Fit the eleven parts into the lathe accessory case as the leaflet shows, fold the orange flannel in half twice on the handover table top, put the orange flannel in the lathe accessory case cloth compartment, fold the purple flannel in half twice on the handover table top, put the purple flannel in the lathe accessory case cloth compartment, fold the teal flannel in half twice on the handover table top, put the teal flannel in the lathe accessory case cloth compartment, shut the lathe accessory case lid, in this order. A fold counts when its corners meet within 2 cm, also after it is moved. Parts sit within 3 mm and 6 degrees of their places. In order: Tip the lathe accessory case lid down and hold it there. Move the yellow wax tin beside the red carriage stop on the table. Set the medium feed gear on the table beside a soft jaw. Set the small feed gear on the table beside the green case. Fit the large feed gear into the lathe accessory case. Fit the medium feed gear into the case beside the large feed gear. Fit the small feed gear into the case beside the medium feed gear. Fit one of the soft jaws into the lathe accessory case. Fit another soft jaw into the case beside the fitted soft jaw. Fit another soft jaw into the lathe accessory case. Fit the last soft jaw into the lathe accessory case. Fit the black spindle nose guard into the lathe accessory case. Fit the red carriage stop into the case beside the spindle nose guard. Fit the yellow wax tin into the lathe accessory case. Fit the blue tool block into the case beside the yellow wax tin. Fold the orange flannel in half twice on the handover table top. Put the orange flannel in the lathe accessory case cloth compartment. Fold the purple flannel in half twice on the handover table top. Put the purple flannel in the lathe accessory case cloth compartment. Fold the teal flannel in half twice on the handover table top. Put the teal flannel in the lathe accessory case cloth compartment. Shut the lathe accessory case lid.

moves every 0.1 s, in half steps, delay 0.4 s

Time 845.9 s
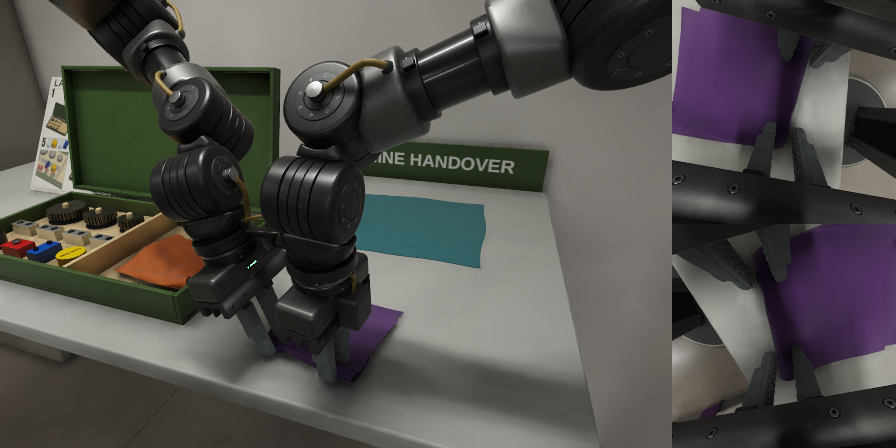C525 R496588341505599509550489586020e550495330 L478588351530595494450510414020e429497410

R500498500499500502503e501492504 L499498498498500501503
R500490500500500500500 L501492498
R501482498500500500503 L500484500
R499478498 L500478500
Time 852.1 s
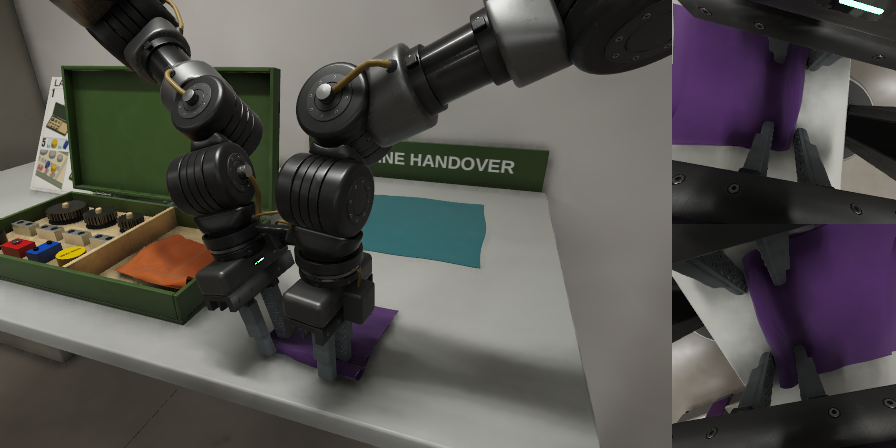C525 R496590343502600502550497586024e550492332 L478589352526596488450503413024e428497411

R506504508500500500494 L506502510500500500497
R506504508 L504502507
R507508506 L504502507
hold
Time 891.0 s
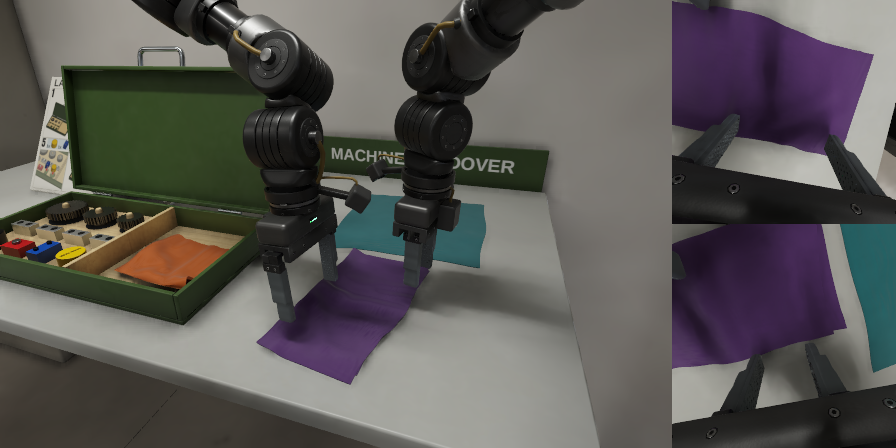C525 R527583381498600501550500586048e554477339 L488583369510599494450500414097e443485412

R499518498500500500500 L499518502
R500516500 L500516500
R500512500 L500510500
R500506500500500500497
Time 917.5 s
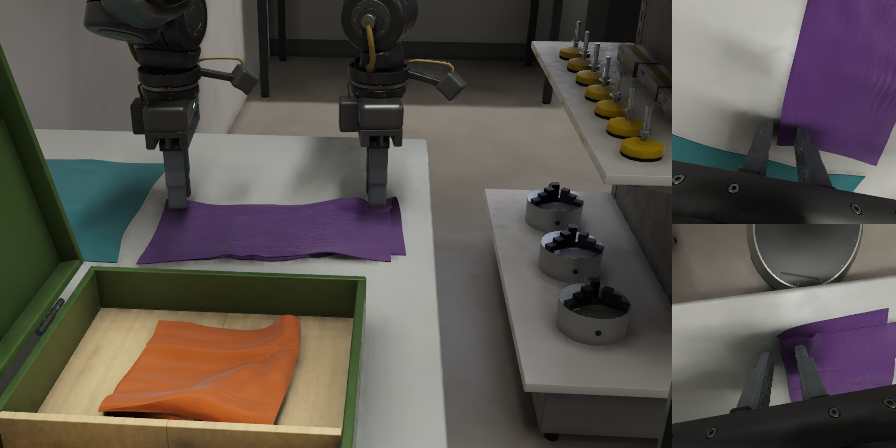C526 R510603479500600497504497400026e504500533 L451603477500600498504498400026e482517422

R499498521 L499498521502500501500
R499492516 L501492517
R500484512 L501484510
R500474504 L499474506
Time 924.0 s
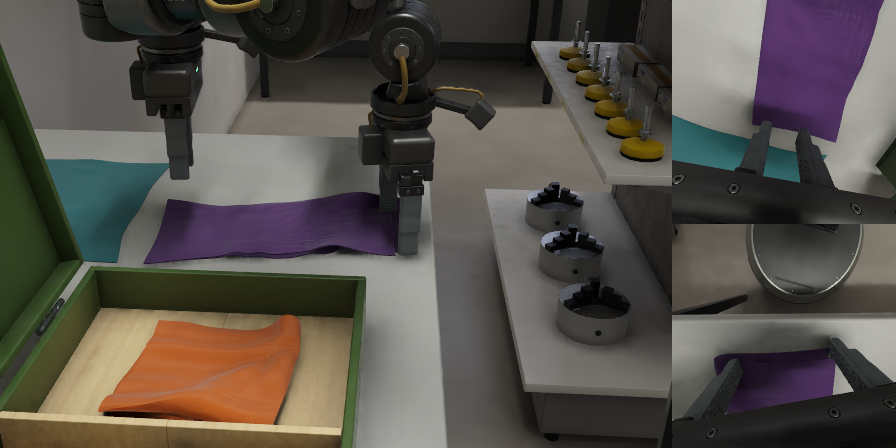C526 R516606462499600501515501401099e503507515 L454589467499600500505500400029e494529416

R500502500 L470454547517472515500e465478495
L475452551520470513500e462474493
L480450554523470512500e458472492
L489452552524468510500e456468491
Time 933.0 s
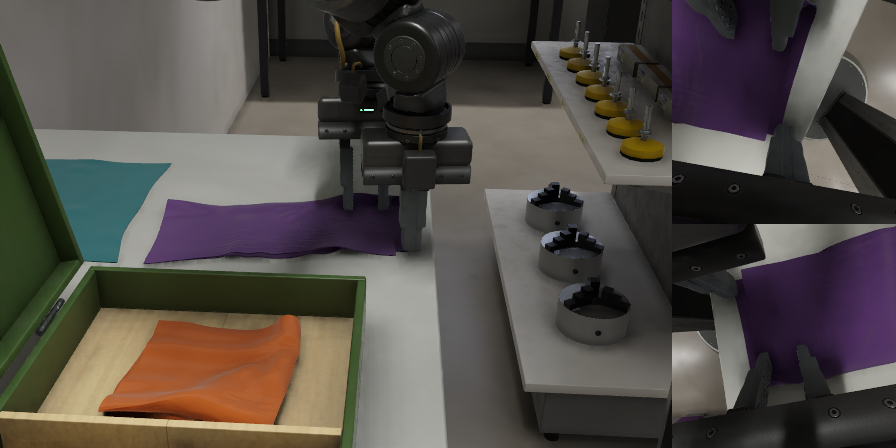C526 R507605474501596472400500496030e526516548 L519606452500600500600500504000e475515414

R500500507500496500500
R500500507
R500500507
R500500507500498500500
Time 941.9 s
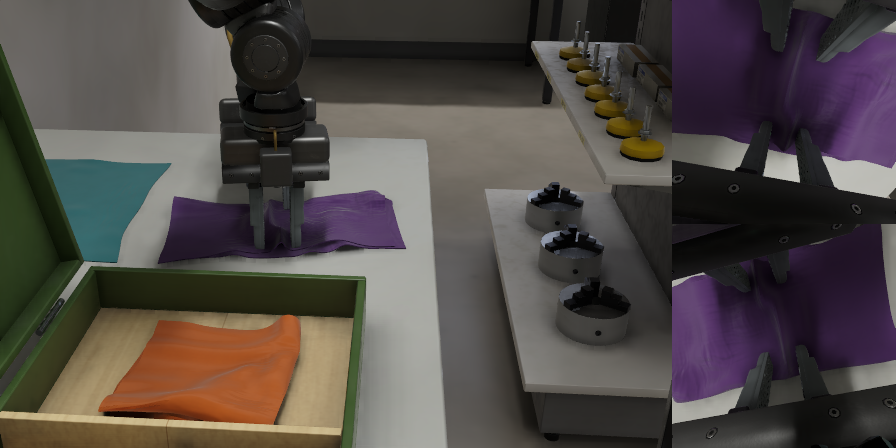C526 R479605475503596471401500489028e512509536 L482606453500600500599500510028e463505404

R499504502500500500505 L501506498500500500506
hold
hold
hold
R502504501500500500506 L501506498501500498506
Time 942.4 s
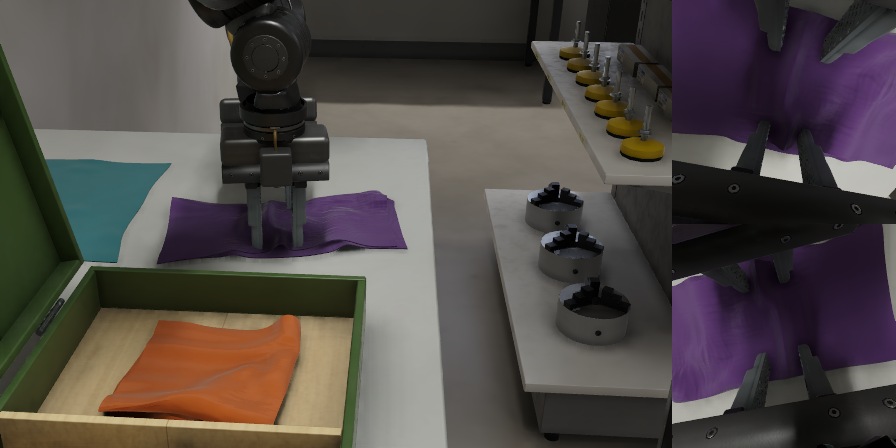C526 R479605475503596471401500489034e512509536 L482606453499600500599501510033e463505404

hold
hold
hold
hold
R502502501 L500504500
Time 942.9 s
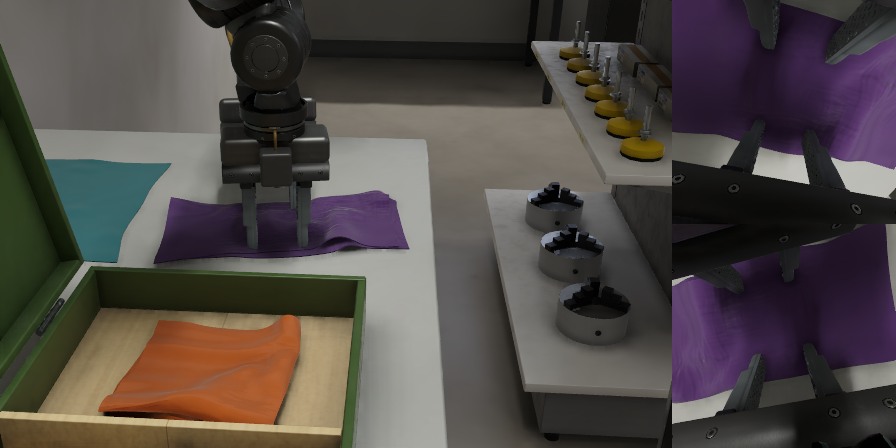C526 R479605475503596471401500489044e512509536 L482606453500600500599500510044e463505404

R502498501 L500500500
R499492502 L500494500
R499486502503500499500 L499488497502500501500
R500482500 L499482497504500500500
R501484498506500501500 L501484494504500500500
R500490500511500502500 L502488489507500500500
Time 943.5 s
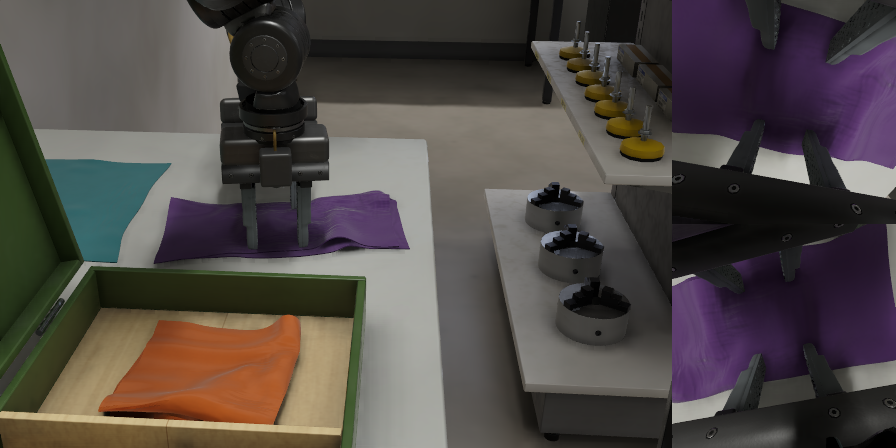C526 R479605475503596471401500489045e512509536 L482606453500600500599500510044e463505404

R500494500516500501500 L501492487509500501500
R500496500521500501500 L501494484511500502500
R498496499518500502500 L501496487509500501500
hold
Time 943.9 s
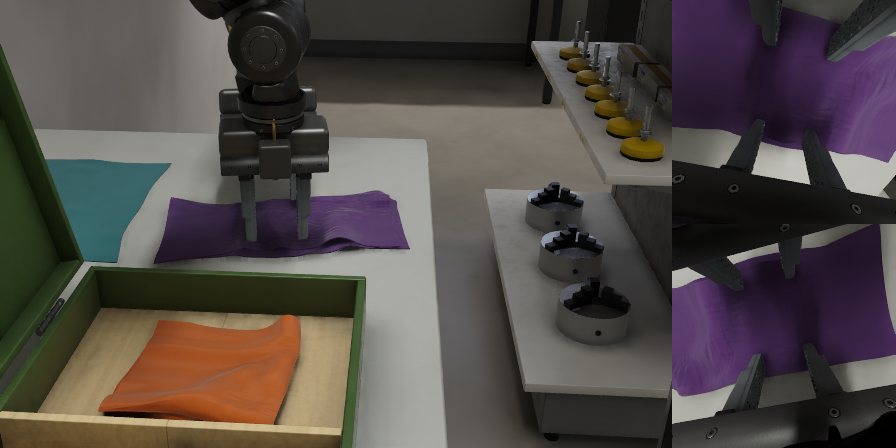C526 R479602475503596473401500490045e511507537 L482603453500600503599500510044e461504401

L501500498
hold
hold
hold
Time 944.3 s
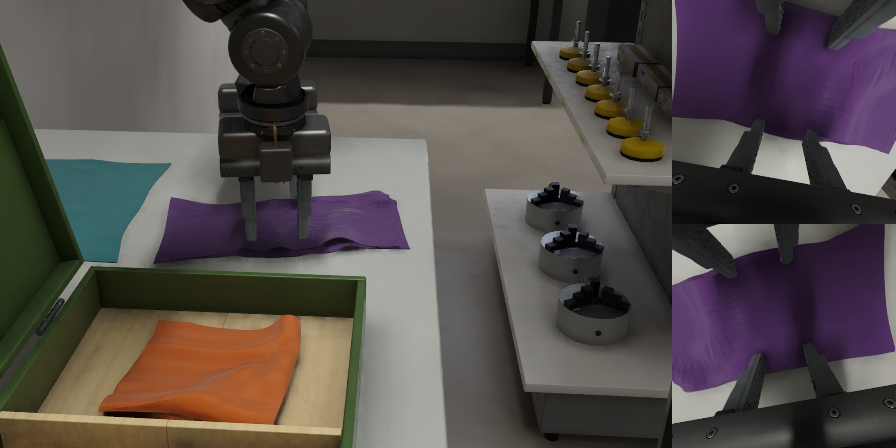C526 R479601475501599485401500489045e508506532 L482601450499600509599500510044e459503394

R501506498 L502506497
R503512499 L500512496500498500500
R503516502500498500500 L502516497
R502516501 L502516497500498500500
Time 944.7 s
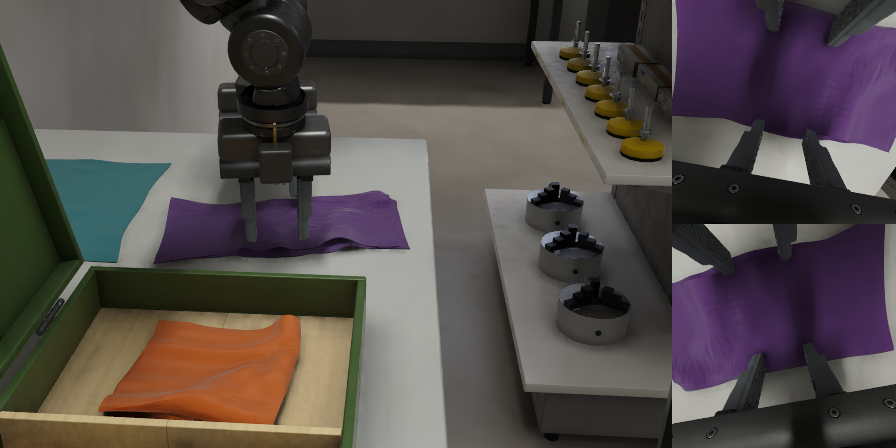C526 R479601475501599486401500490045e507506532 L482601450499600509599500510044e459503393

R500514500 L502514497
R500510500 L499512497
R500508500e498498496 L499510497
R501508498 L500508500
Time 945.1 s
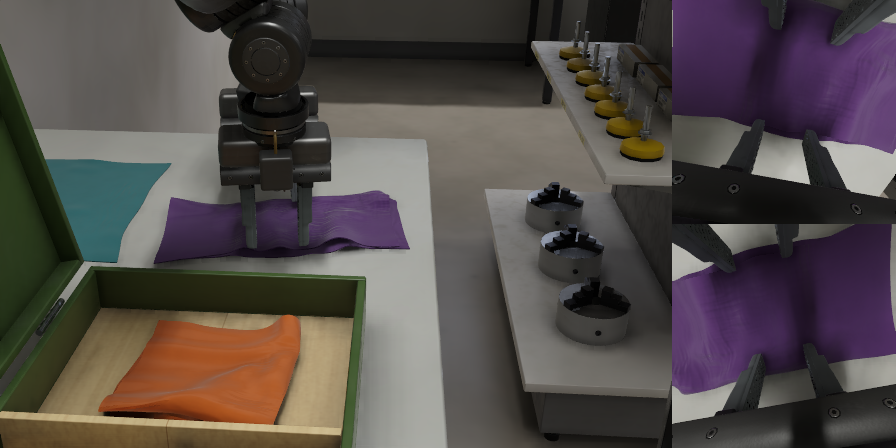C526 R479603475502599486401500489045e508507531 L483603449499600509599500511044e460505393

R500506500
L500506500
R500504500500500500497 L500506500500500500497
hold
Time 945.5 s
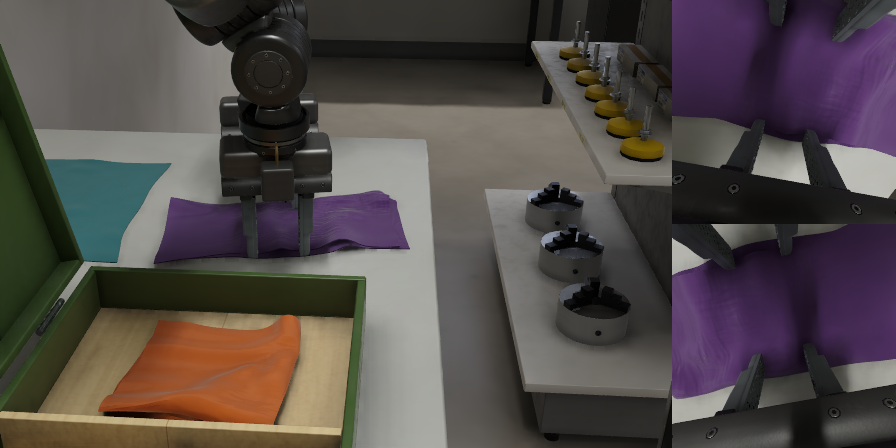C526 R479605475502599486401500489045e508508530 L483606449499600510599500511044e461506392

hold
hold
R500504500500500500495 L500506500500500500495
hold
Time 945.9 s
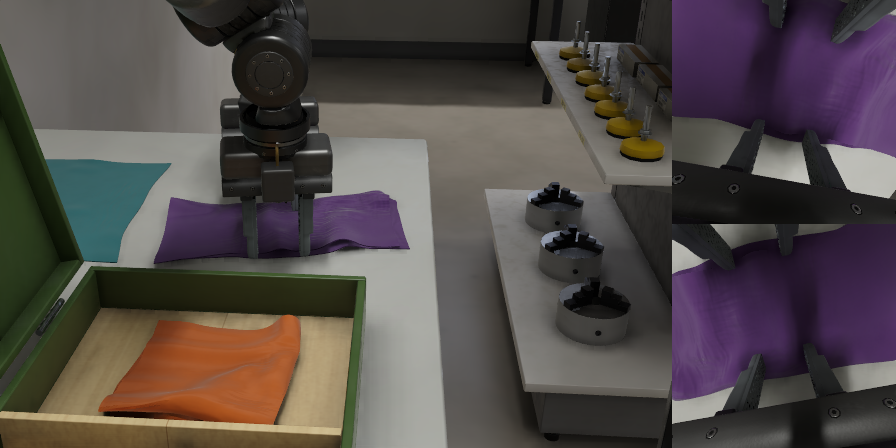C526 R479606475501599486401500489045e508507530 L483606449499600510599500511044e461506392

R500504500500500500496 L501506498500500500496
hold
R501504503498500499496 L498506499498500499496
hold
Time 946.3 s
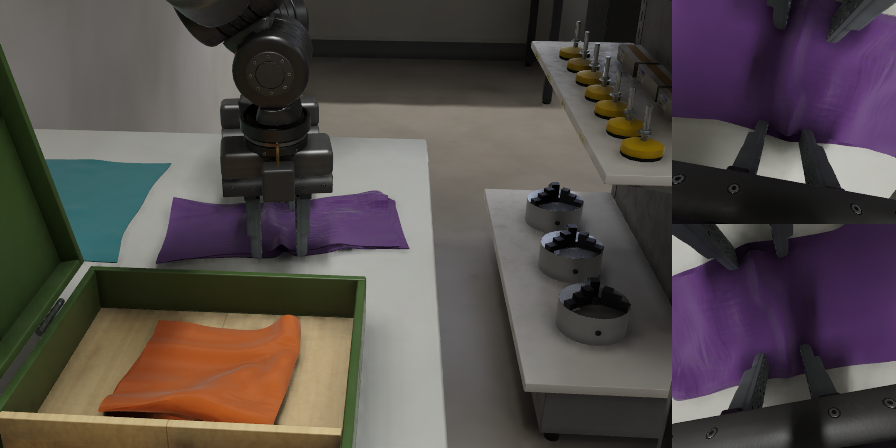C526 R479606475501599486401500489037e508507530 L483606449499600510599500511037e461506392

R499504502500500500500
hold
R499504502500500500495 L500506500500500500495
hold
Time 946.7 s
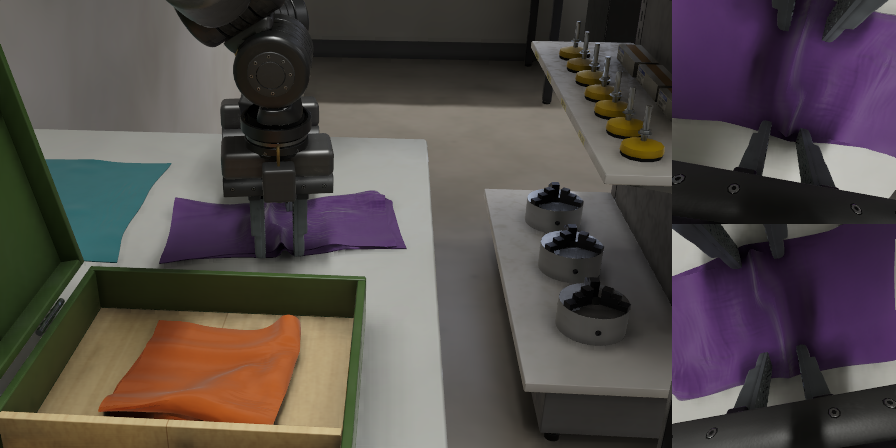C526 R479606475501599486401500488030e508507530 L483606449499600510599500511030e461506392

hold
hold
R499504502500500500496 L499506497500500500496
hold
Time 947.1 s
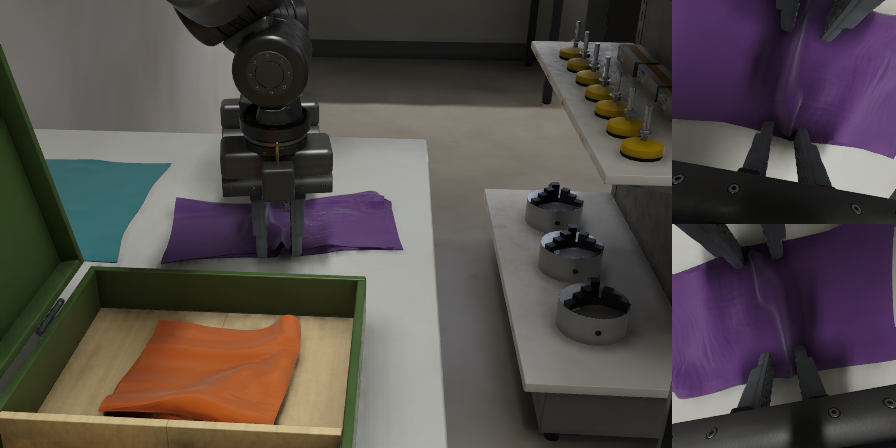C526 R479606475501599486401500488025e508507530 L483606449499600510599500511025e461506392

hold
hold
hold
hold
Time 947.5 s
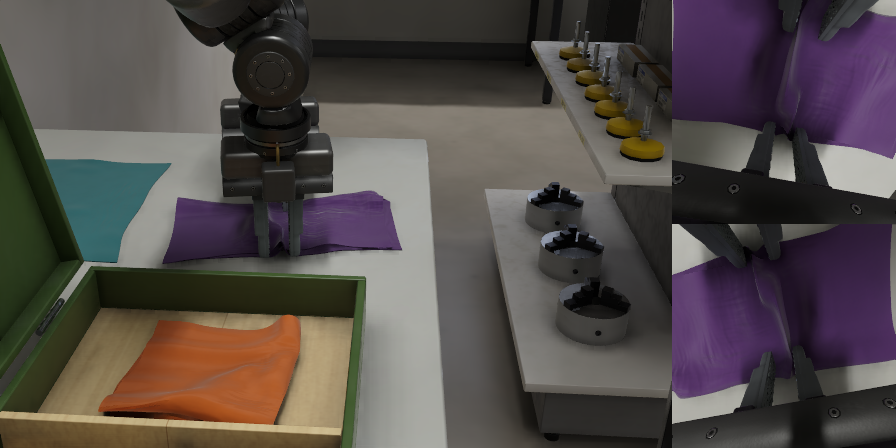C526 R479606475501599486401500488022e508507530 L483606449499599510599500511021e461506392

R499504502500500500495 L501506498498500499495
hold
L498506499
L498506499
R499504502500500500496 L498506499500500500496
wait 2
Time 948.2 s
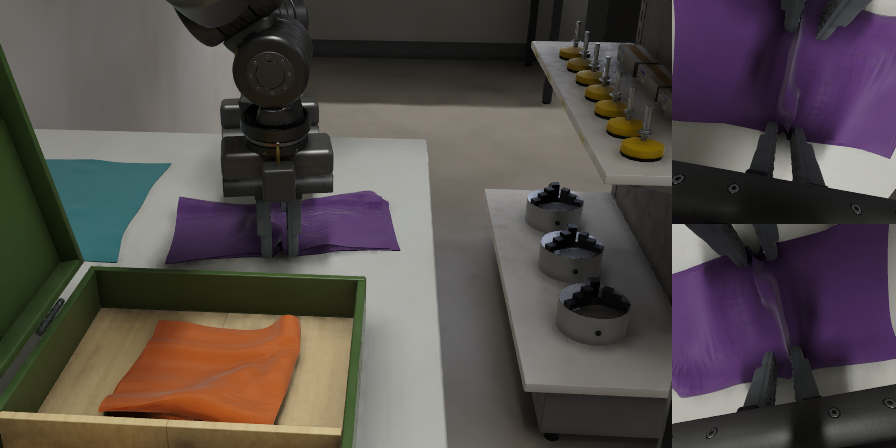C526 R479606475502599486401500488017e508507530 L483606449499600510599500511017e461506392

hold
R499504502500500500496 L499506497498500499496
Le499498506
hold
hold
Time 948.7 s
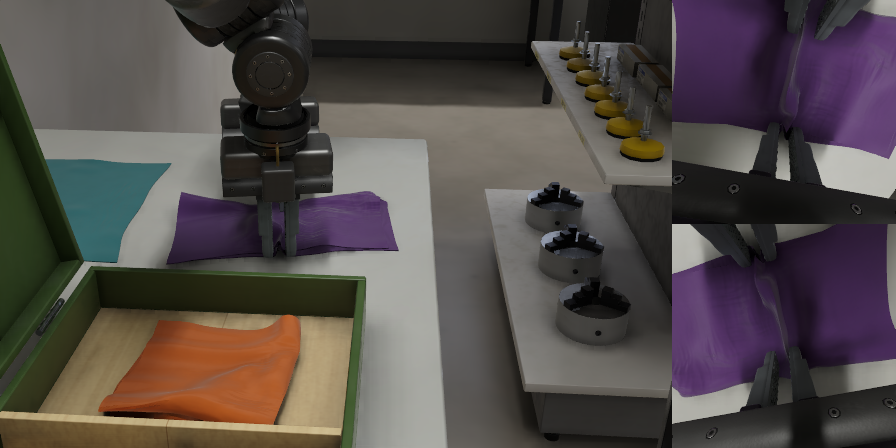C526 R479606475502599486401500488014e508507530 L483606449499599510599500511013e461506392

hold
R501504503500500500497 L499506497500500500497
hold
R502504501501500498503 L501506498500500500505
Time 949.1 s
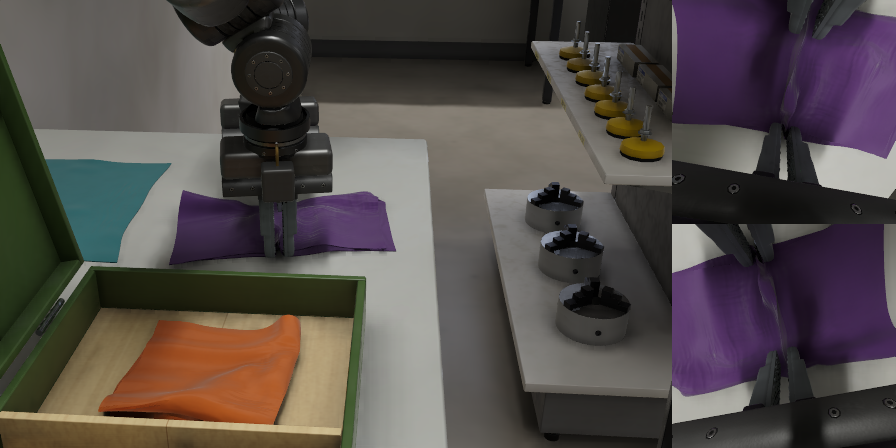C526 R479606475501599486401500488010e508508530 L483606449499600510599500511009e461506393

hold
R501504503500502500495 L501506498497500501495
hold
R501504503500500500500
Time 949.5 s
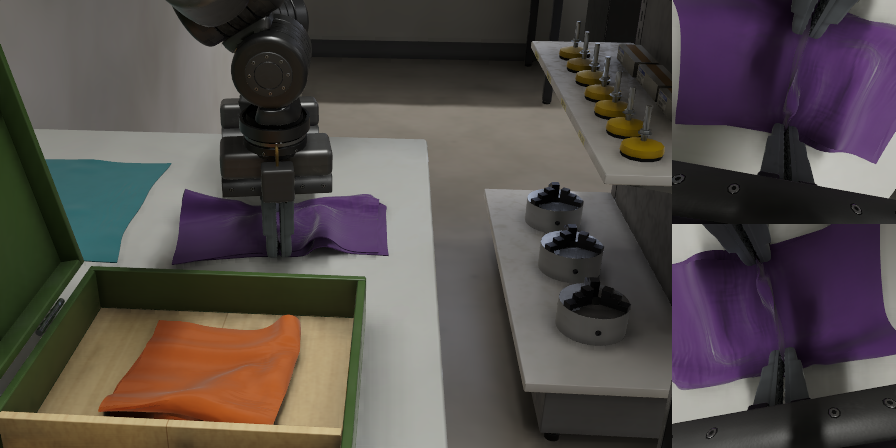C526 R479606475501599486401499488005e508508530 L483606449499599510599500511003e461506392

R502504501
hold
hold
hold
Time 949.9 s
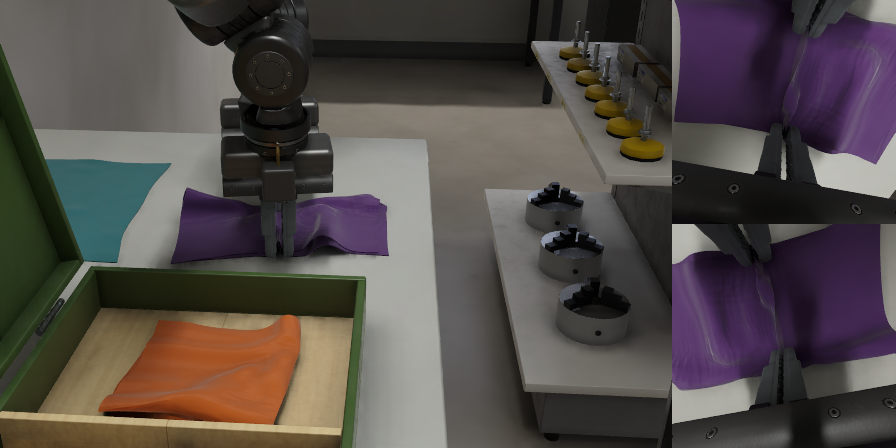C526 R479606475501599486401499489002e508508530 L483606449499600510599500511003e461506393

L499506497500500500500
hold
hold
R502504501501500498510 L499506497498500499510
R502504501501500498507 L499506497498500499507
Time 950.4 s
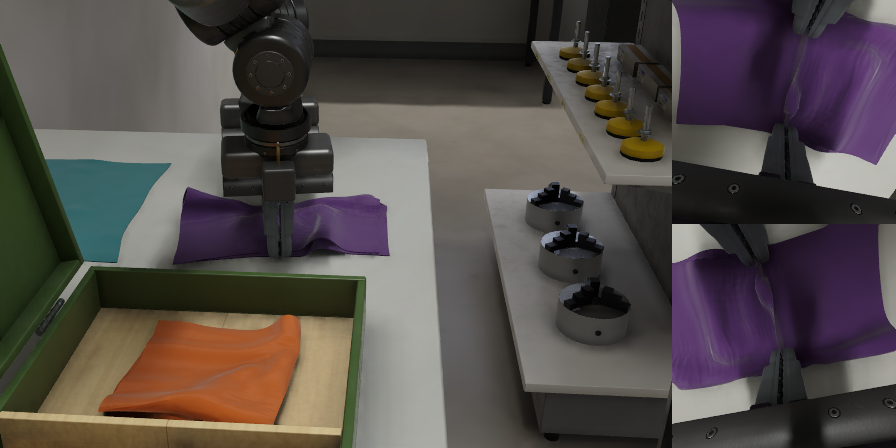C526 R479606475501599486401499488002e508508530 L483606449499600510599500511002e461506393

hold
hold
L500506500500500500497
hold
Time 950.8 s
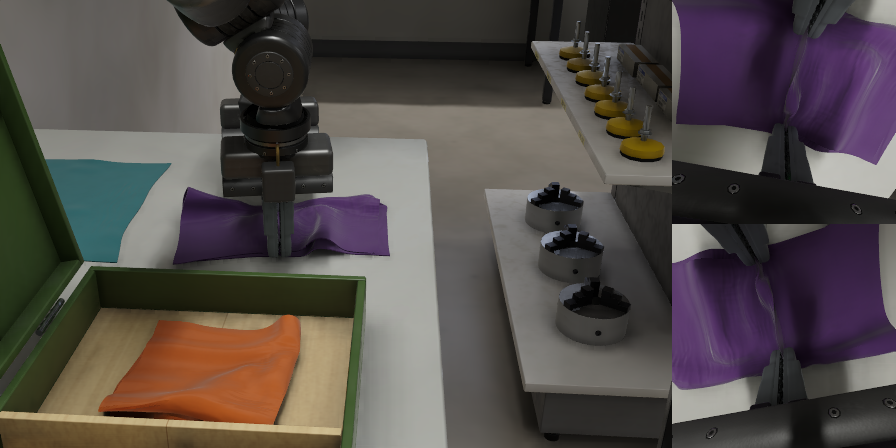C526 R479606475501599486401500488005e508508530 L483606449499600510599500511002e461506393

L498506499500500500506
hold
hold
hold
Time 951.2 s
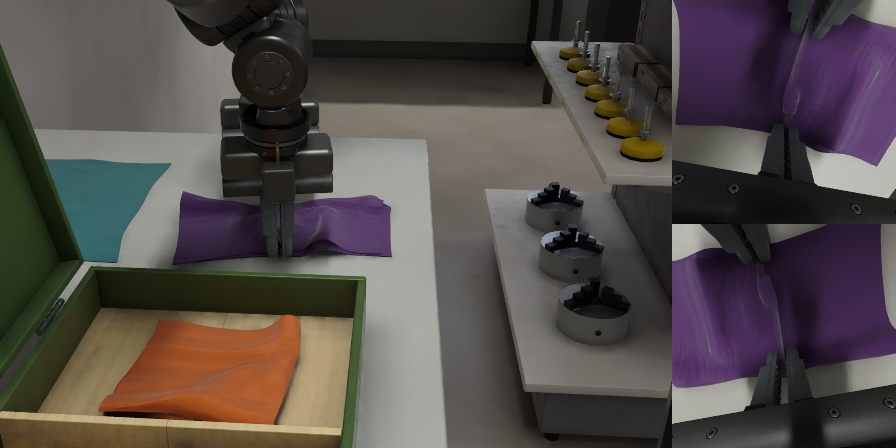C526 R479606475502599486401500488009e508508530 L483606449499600510599500511003e461506393

hold
hold
hold
hold
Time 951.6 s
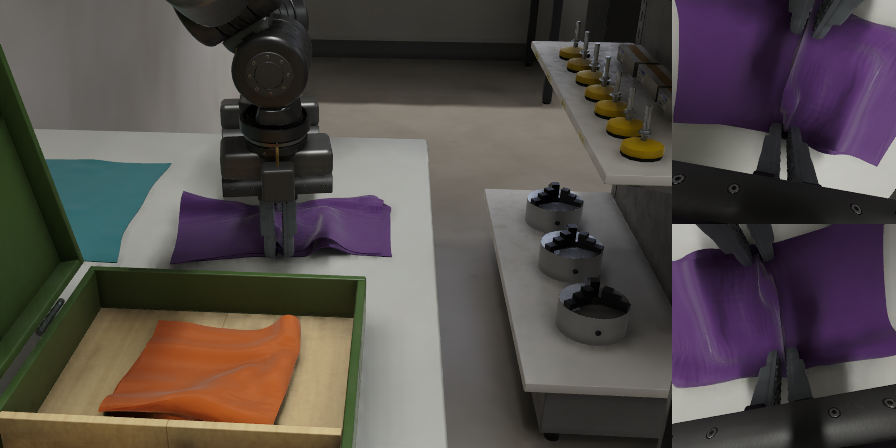C526 R479606475502599486401500488009e508508530 L483606449499599510599500511008e461506392

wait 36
R499504502500500500505 L500506500499500502505
hold
hold
hold
R502504501500500500506 L501506498498500499506
hold
R501504503500500500506 L500506500500500500505
hold
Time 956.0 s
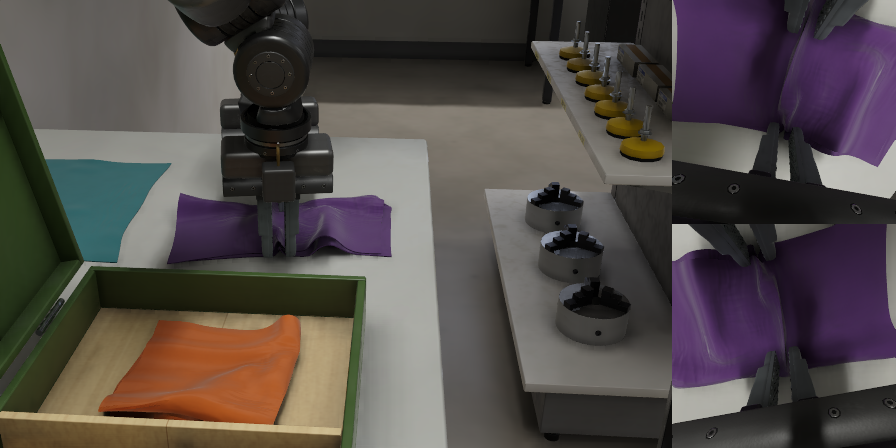C526 R479606475501599486401500488013e508508530 L483606449498600510599501511013e461506393

R502504501500500500505 L501506498500500500506
hold
R502504501498500499506 L500506500498500499506
hold
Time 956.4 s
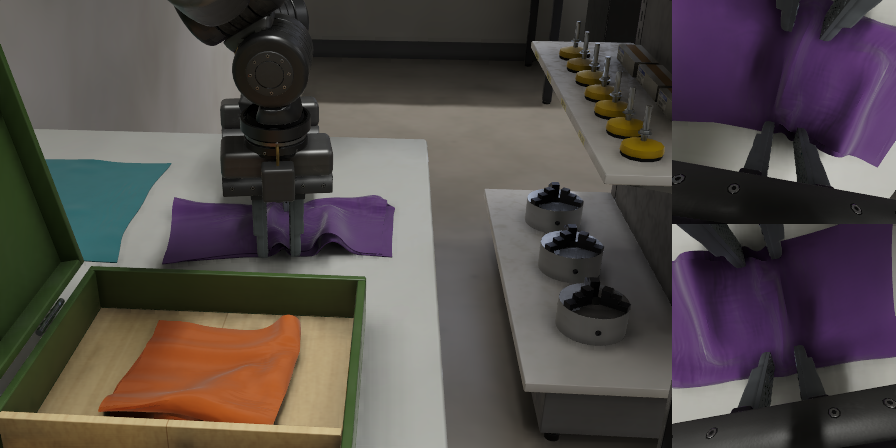C526 R479606475501599486401499488025e508508530 L483606449499600510599500511024e461506393

R501504503501500498506 L500506500500500500506
hold
R502504501500500500506 L500506500500498500506
hold
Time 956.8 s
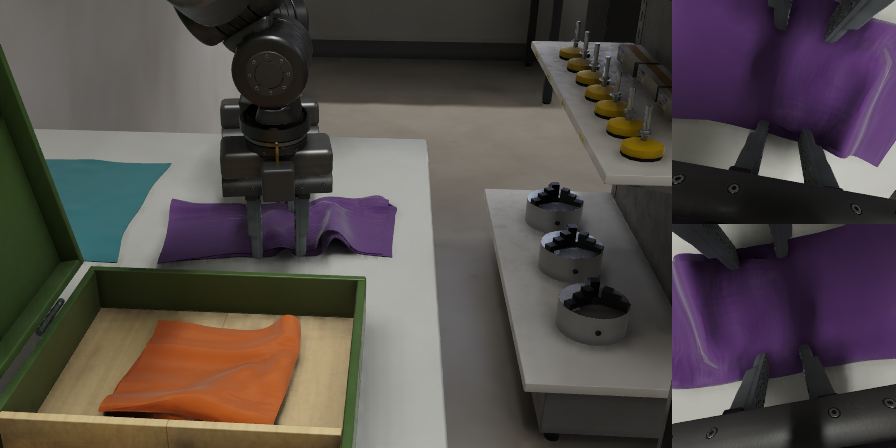C526 R479606475501599486401499488035e508508530 L483606449499600509599500511035e461506393

L500506500
R501502503
R502500501
R500494500
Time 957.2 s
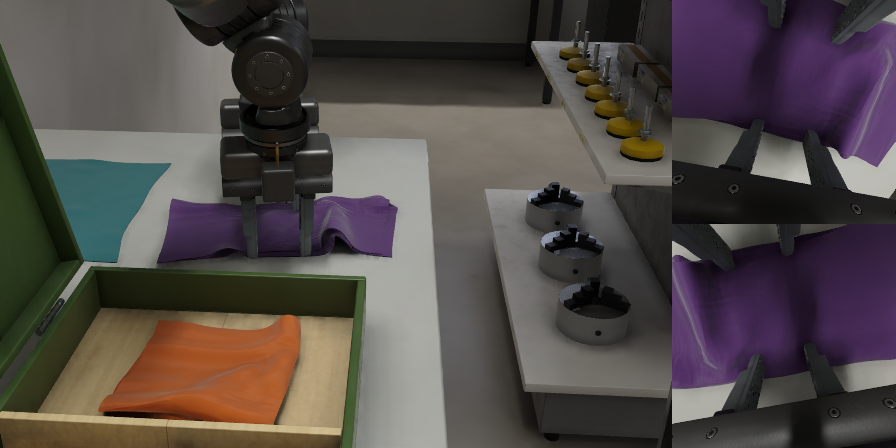C526 R479606475501599486401500488046e508508530 L483606449499600510599500512046e461506393

R499488502
R498482503
R500482504
R499486509503500499500
R498492515506500499500
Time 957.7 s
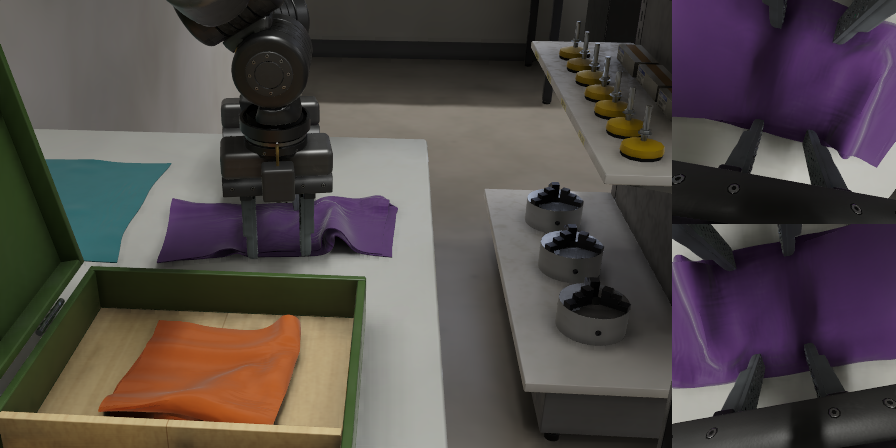C526 R479605475501599486401500488046e508507530 L483606449499600510599500512046e461506393

R497496520507500500500
R497498520506500501500
R499498513
hold
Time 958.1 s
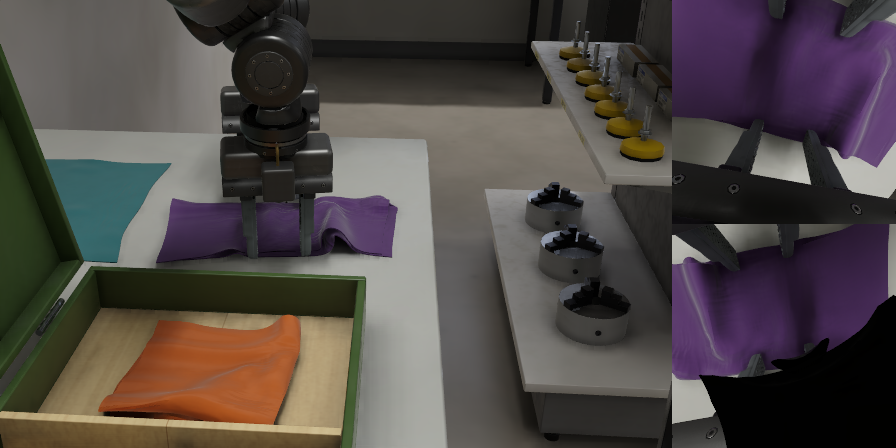C526 R479602476501599487401500488046e507506532 L483606449499600510599500512046e461506393

hold
hold
hold
hold
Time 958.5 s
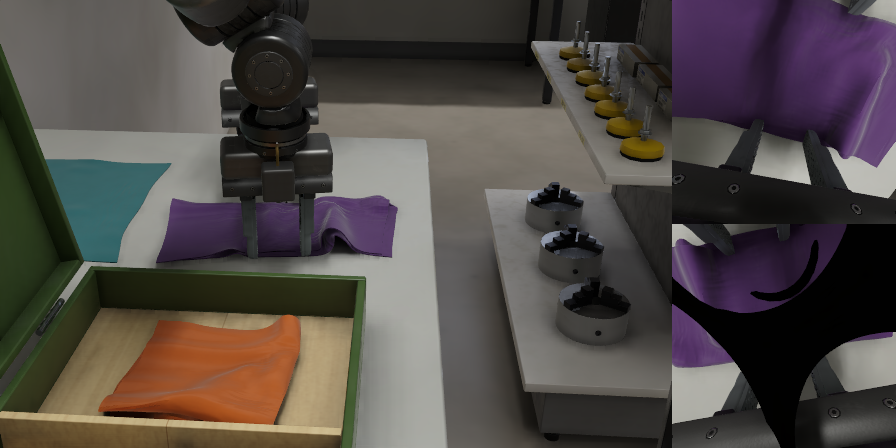C526 R479601480501600490401500488046e507505533 L483606449499600510599500512046e461506393

R497502501
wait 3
R500506500
R502512501
R503516499
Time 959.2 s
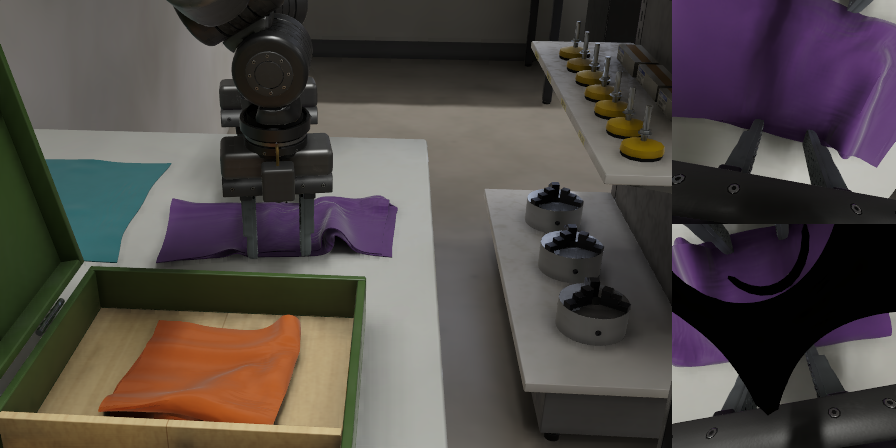C526 R479601480501600490401500488046e507505533 L483606449499600510599500512046e461506393

R501516498
R501514498
R500512500
R500510500
R498508499
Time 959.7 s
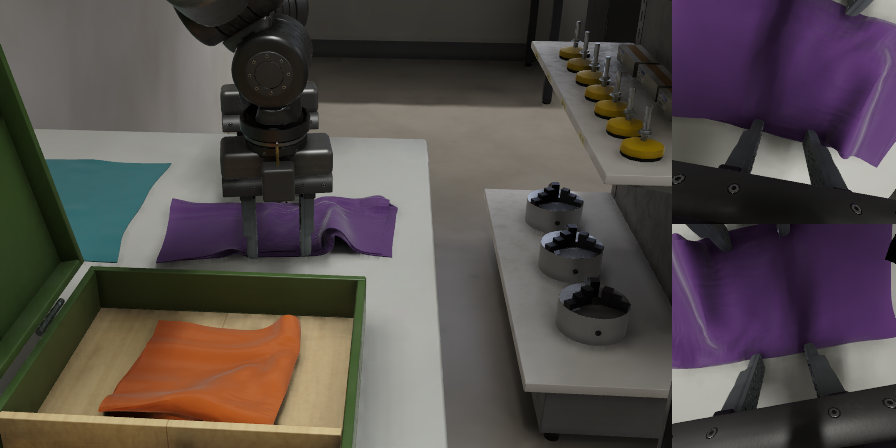C526 R479603480501600490401500488046e507506532 L483606449499600510599500512046e461506393

R498506499
hold
hold
hold
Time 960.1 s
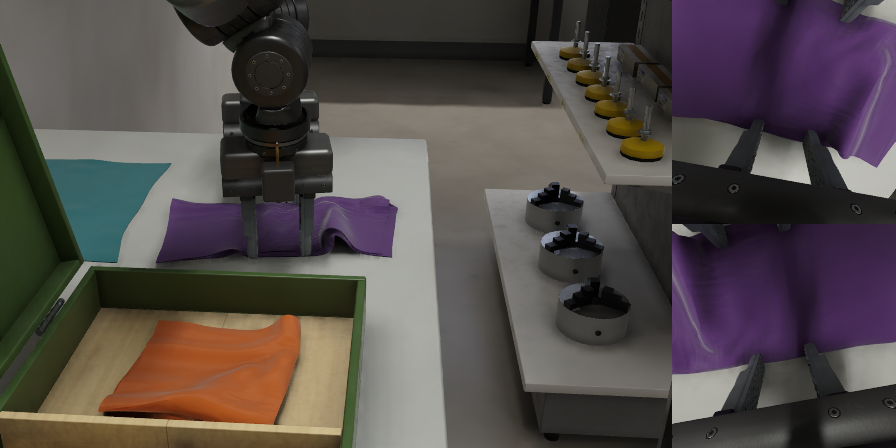C526 R479606480501600490401500488046e508507531 L483606449499600510599500512046e461506393

R500504500500500500494 L500506500500500500495
hold
hold
hold
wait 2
